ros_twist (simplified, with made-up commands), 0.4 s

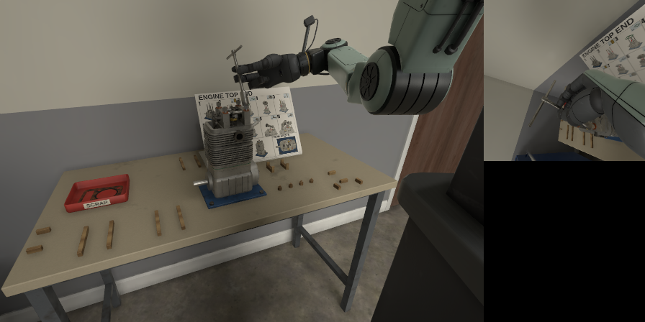R 495 279 1136, -62 78 -5, 74 57 -36, 3, tips 20 46 149, 30 67 150, 7 68 150, -13 52 67. Base. Camera -214 221 1218, 89 7 -45, 8 -100 -1

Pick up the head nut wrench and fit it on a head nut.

twist: {linear: {x: -0.003, y: -0.017, z: 0.004}, angular: {x: -0.08, y: -0.25, z: -0.63}}
gripper: {position: 0.000}
thumb: {thumb_x: 0.000, thumb_y: 0.000, thumb_z: 0.000}
index: {index_x: 0.000, index_y: 0.000, index_z: 0.000}
middle: {middle_x: 0.000, middle_y: 0.000, middle_z: 0.000}
ring: {ring_x: 0.000, ring_y: 0.000, ring_z: 0.000}
cmd_vel: {linear: {x: 0.000, y: 0.000}, angular: {z: 0.000}}
